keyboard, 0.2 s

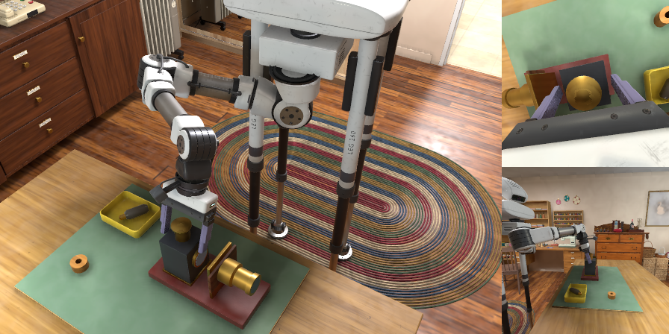R -147 807 666, -18 94 -28, -86 -1 52, 91. Base. Camera 946, 0 67 74, 100 0 0

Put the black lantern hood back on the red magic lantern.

> z6
